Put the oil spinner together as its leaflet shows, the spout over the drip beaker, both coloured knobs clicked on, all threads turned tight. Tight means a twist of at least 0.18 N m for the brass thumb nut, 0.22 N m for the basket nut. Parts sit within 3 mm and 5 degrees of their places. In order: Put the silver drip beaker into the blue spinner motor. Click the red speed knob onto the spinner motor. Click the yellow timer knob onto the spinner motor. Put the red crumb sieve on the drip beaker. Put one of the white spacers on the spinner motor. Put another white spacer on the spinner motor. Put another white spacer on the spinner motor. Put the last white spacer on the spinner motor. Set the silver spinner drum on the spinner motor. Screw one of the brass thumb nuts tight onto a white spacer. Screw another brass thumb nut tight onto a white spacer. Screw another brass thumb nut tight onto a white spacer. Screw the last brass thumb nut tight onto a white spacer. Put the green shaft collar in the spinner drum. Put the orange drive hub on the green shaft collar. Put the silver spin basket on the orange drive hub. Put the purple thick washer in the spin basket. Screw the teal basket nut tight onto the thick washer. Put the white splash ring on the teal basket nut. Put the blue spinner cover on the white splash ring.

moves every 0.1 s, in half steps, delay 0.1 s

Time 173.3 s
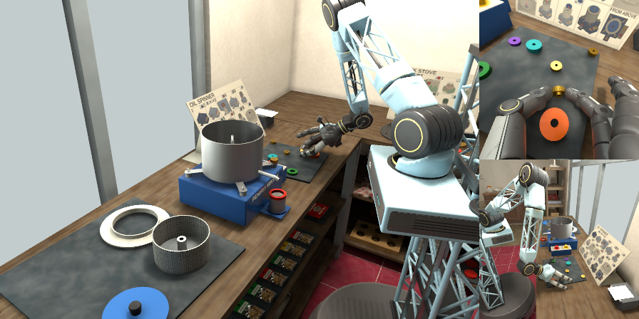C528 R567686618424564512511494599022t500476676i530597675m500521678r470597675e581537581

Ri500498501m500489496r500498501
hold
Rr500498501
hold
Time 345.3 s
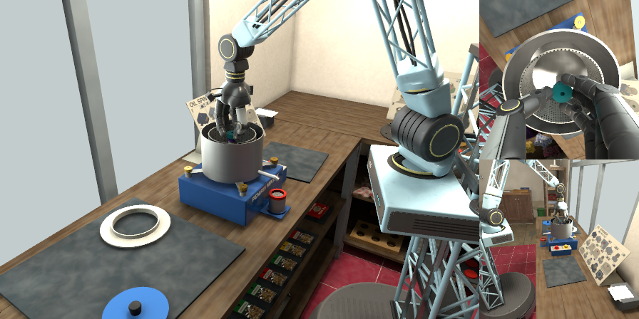C528 R493629534498600504449496586033t500477675i530511674m500533679r470511675e569492475

R497500503500520500500
hold
hold
R500500500500500500500
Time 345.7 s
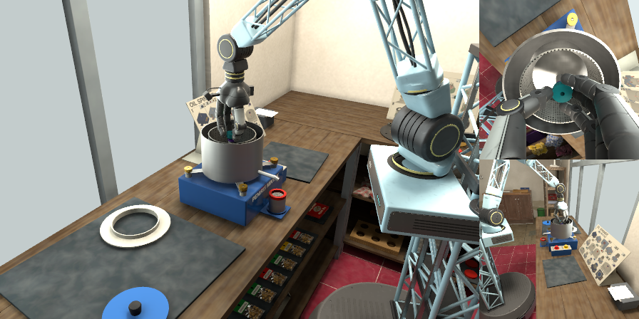C528 R492629534499600504459496591033t500477675i530511674m500533679r470511675e568493473

hold
hold
R499500503m500481494
R500500500500500500500
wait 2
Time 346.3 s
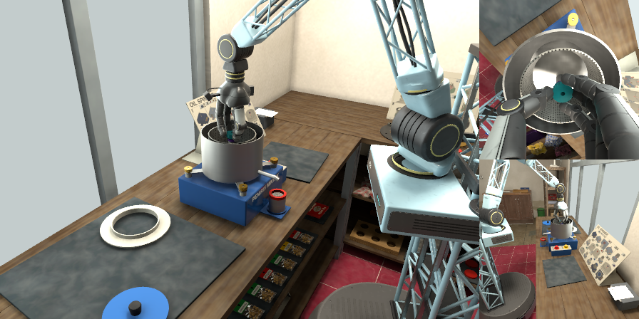C528 R493629533499600504458496590033t500478675i530512674m500534679r470511675e569493473

Rt500516494i500499500m500479494r500499499
Rm500480495
R499500503500500500500t500507498m500490498
R495498504500498500500t500499500i500501500m500500501r500501501
R495498504500498500500m500501500r500502501
R497500503i500502500r500502501
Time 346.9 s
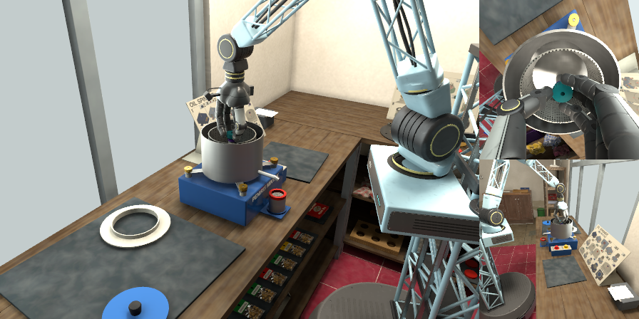C528 R492628534499600504456496590036t500476676i530511674m500535679r470511675e569493473

Rt500501499i500502500m500502499r500502500
Rt500501499i500503500m500503500r500503500
Rt500496499i500507501m500505500r500507501
Rt500490500i500515502m500507500r500516502
Rt500487500i500517503m500507500r500518503
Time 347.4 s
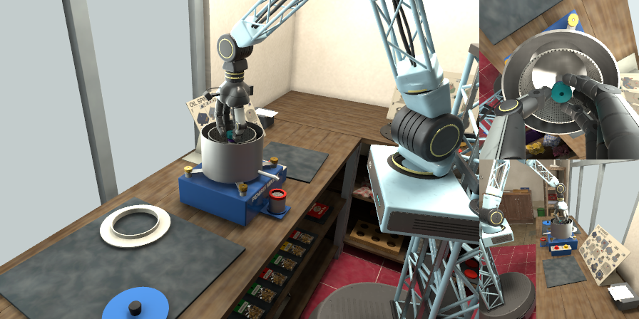C528 R492628534499600504456496590041t500474675i530515675m500538679r470515675e568493474

R500498500t500496501i500509503m500499500r500509502
R500482500t500498501i500507502m500500499r500506501
R500464500t500497500i500507500m500503499r500507500
R500460500t500493500i500510500m500508500r500510500
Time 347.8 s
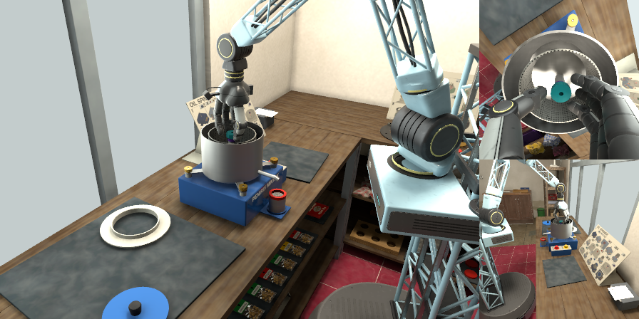C528 R492627534499600504456496590052t500465676i530530678m500541678r470529678e569492474

R497470497500498500500t500490500i500511500m500511500r500512500
R482476493t500489500i500512500m500511500r500512500
R464478487500498500500t500488500i500512500m500512500r500512500
R440482477500498500500t500487500i500512500m500512500r500512500
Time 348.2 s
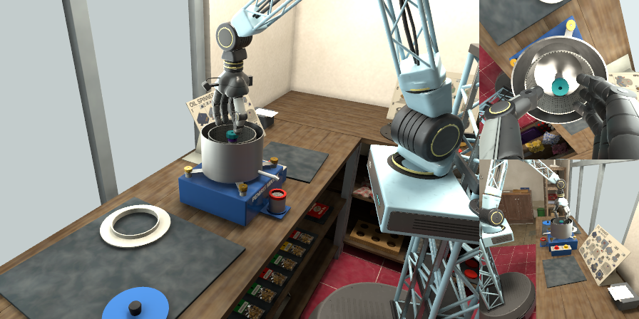C528 R490620533498600504455495589071t500457676i530542678m500551678r470542678e573491474

R421486468498496501500t500487500i500512500m500512500r500512500
R409498460498496501500t500487500i500512500m500511500r500512500
R408512457500496500500t500487500i500512500m500511500r500511500
R411530453500494500500t500488500i500511500m500511500r500511500
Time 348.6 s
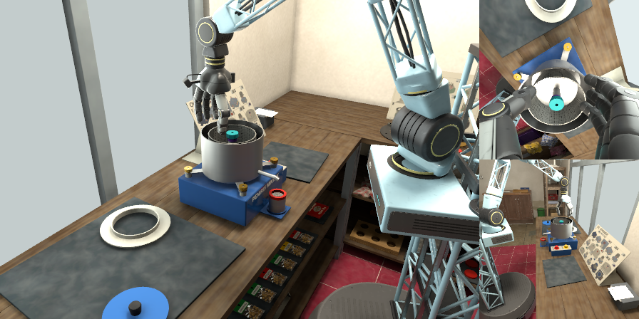C528 R473617526498600504453496588103t500441676i530558678m500567678r470558678e561497469

R414544452498494501500t500488500i500511500m500512500r500511500e431548475
R423556452498496501500t500488500i500511500m500512500r500512500
R428566452498496501500t500486500i500512500m500510500r500512500
R435572454499496503500t500488500i500512500m500507500r500512500
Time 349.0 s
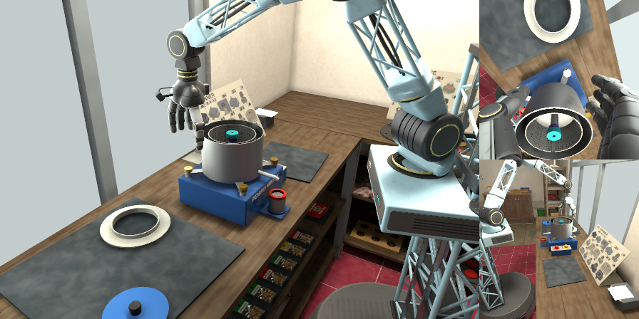C528 R457626517499600503450497587128t500429676i530570678m500580678r470570678e549506465

R437574455499496503500t500489500i500511500m500507500r500511500
R441576453499496503500t500488500i500509500r500509500
R440578456499494503500t500489500i500507500m500502500r500507500
R441578458i500506500r500506500
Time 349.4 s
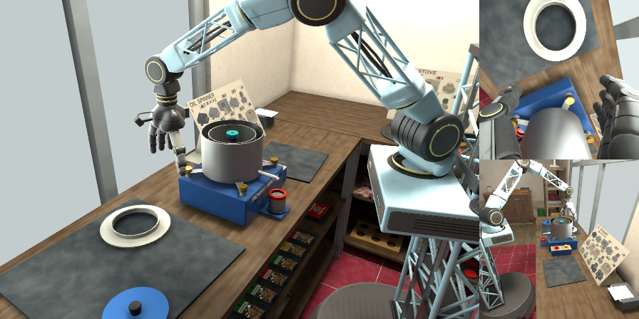C528 R442643505499600503447497585152t500412676i530586678m500591678r470586678e534521462

R440578456499496503500
R440578456501496502500e451570482
R440576456501496502500e453574481
R442570455499496503500e458570487
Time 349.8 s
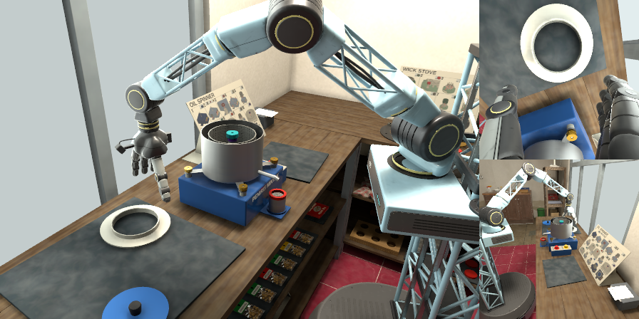C528 R431658497499600503445497583152t500407676i530591678m500590678r470591678e525532459

R444564461499496503500e462566492
R454550469499496503500
R468536476
R485516489
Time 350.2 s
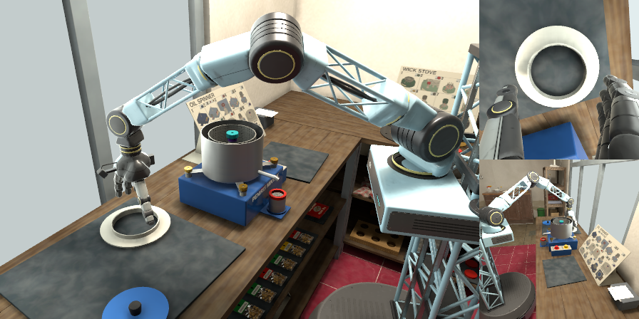C528 R419672489499600503442498582152t500407676i530591678m500590678r470591678e516547457

R495506498
hold
hold
R502520499
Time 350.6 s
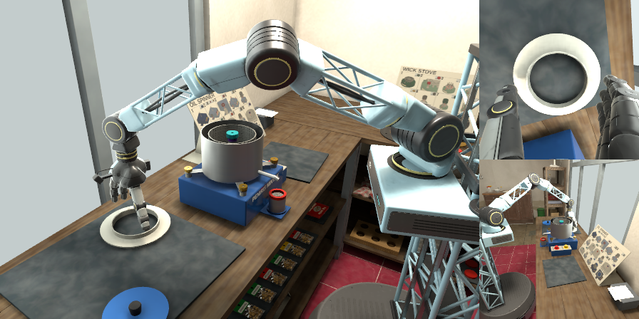C528 R417674487499600502442497581152t500407676i530591678m500590678r470591678e515549457

R504542498
R502548499
R502538499t500502500i500498500m500499500r500498500
R502522499t500506500i500495500m500495500r500494500
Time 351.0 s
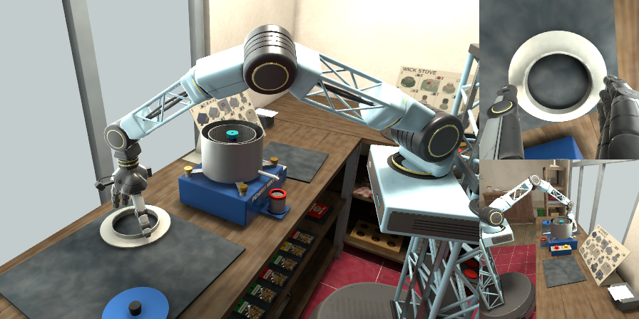C528 R417682487499600502442497582152t500407676i530591678m500590678r470591678e513553457

R500510500t500508500i500492500m500492500r500492500
R499504503t500511499i500490499m500490499r500490499
Rt500511499i500490499m500502499r500490499
Rt500511500i500491499r500491499
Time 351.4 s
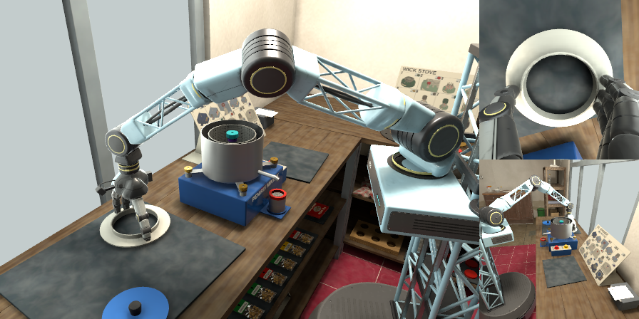C528 R417684487499600502442498582148t500413676i530582679m500584678r470582679e513554458

Ri500501500r500499500
Rt500504503i500497501m500492501r500497501
Rt500510505i500492503m500487503r500493503
Rt500515506i500488503m500486503r500489503
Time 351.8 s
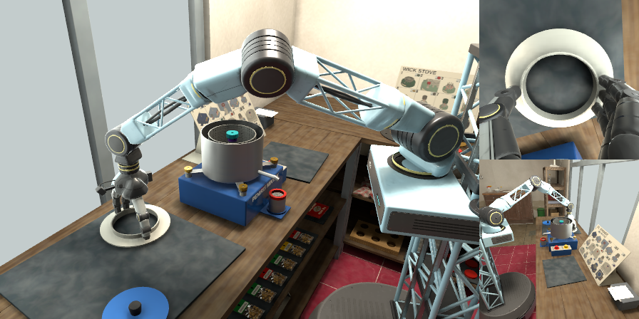C528 R417684487499600501442498582145t500417675i530580677m500586678r470578677e513554458

Ri500490502m500491502r500491502
R501498497t500518504i500490501m500491501r500491501
R501478497i500491501
R502452499503498501500r500492501
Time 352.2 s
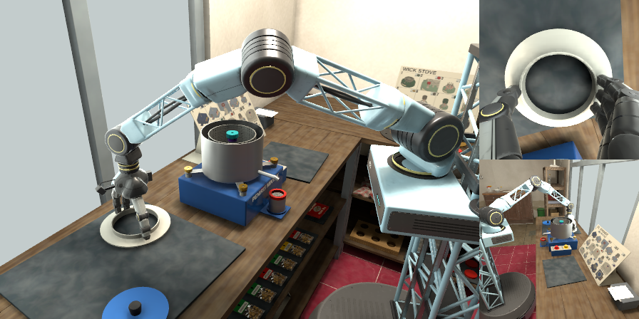C528 R417683487499600501442498582142t500416677i530576678m500581678r470575679e513554458

R506418504
R513396510500496500500e533440495
R520386516500496500500
R526386520500496500500
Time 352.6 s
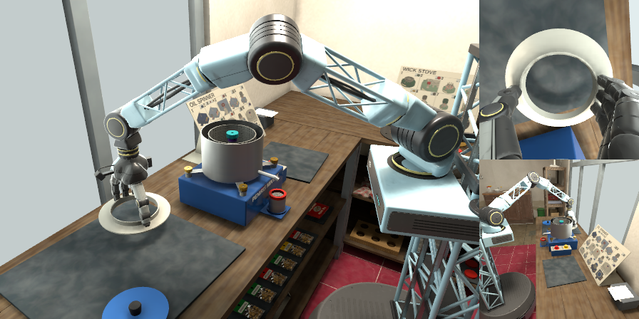C528 R419665488498600502440497580141t500417677i530577678m500581678r470576678e520541457

R532386524500496500500
R538388527499494498500
R544392531
R548396536501496497500
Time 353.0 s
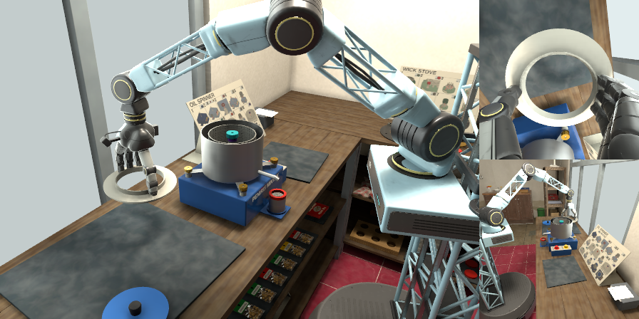C528 R425645492497600502438497578142t500417677i530577678m500581678r470576678e528528459

R556400539501496497500e557436511
R563404541499496498500
R572414548499496498500
R579426553501496497500
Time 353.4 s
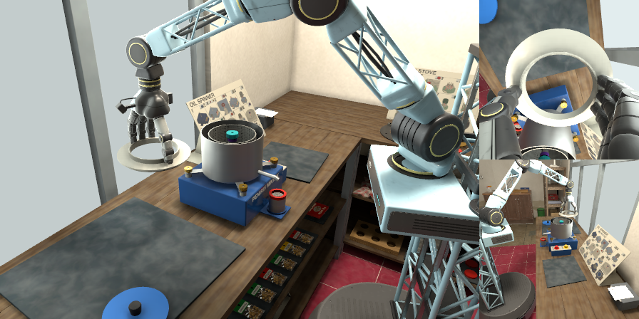C528 R436623500498600502436497577142t500417677i530577678m500581678r470576678e540514463

R587440557501496497500
R592456559501496497500
R598472563501496497500
R603488563499496498500
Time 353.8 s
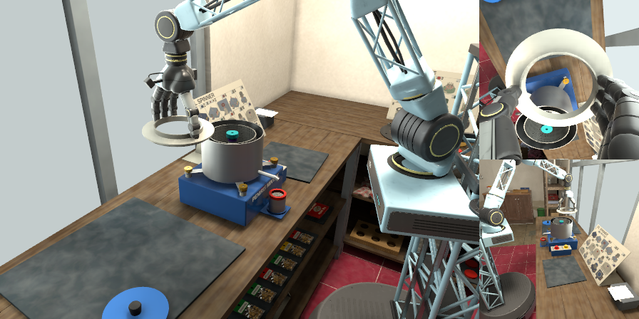C528 R454610512498600502433497574142t500417677i530577678m500581678r470576678e556501468

R603502563500496500500e563462525
R601512564502496499500
R594518558501496497500
R585520553501496497500
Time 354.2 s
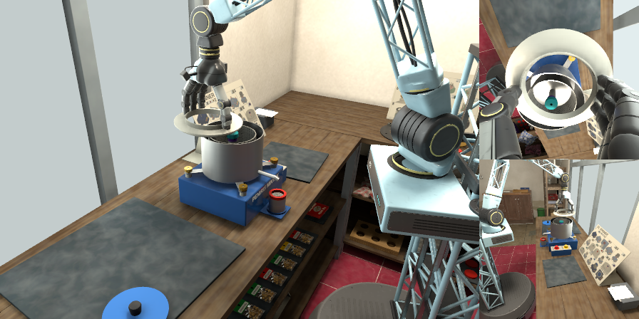C528 R476610525497600502431497572142t500417677i530577678m500581678r470576678e570492474

R566516544t500516503i500489502m500490503r500491502
R544512527
R523508514
hold
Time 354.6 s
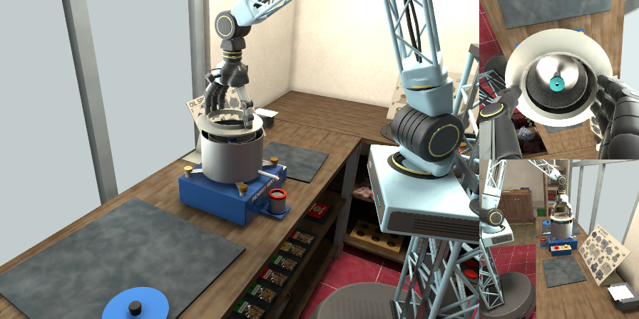C528 R491614535498600502430497571142t500416676i530576678m500581678r470575679e578488479

R503498501
hold
hold
R501510502499498498500
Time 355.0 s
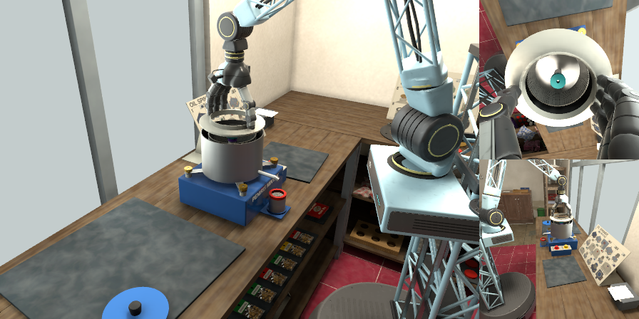C528 R492614535498600502430497571142t500416676i530576678m500581678r470575679e578488479

R501522502497498497500
R499526503497500497500
R501524502
hold
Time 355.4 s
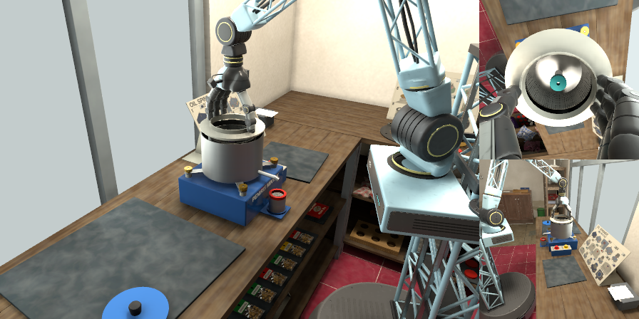C528 R492619536500600500429500571142t500416676i530576678m500581678r470575679e573490479

R500504500
hold
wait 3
R500502500
R500506500
